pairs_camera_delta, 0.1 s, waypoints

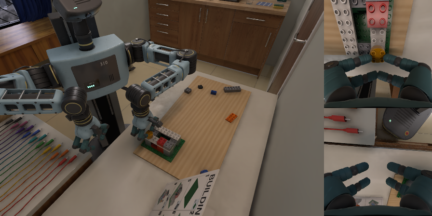R -260 138 692, 2 72 69, 46 -62 63, 32, tips 19 -24 109, 19 24 109, -19 24 109, -19 -24 109. L -71 108 777, 5 68 73, -55 63 -55, 20, tips 19 17 110, 19 -18 109, -19 -7 105, -19 5 104. Base. Camera 1451, -2 -72 -69

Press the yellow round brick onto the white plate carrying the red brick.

R: position x=+0 y=+0 z=+0 rotation rx=+0.0 ry=+0.4 rz=+0.3 grip=+1 thumb thumb_x=+0 thumb_y=+0 thumb_z=+0 index index_x=+0 index_y=+0 index_z=+0 middle middle_x=+0 middle_y=+0 middle_z=+0 ring ring_x=+0 ring_y=+0 ring_z=+0 | L: position x=+0 y=+1 z=+2 rotation rx=-3.2 ry=-1.9 rz=+2.1 grip=-15 thumb thumb_x=+0 thumb_y=-8 thumb_z=-5 index index_x=+0 index_y=+13 index_z=-9 middle middle_x=+0 middle_y=+2 middle_z=-2 ring ring_x=+0 ring_y=-2 ring_z=-1 | base forward=+0 left=+0 turn_left=+0.0
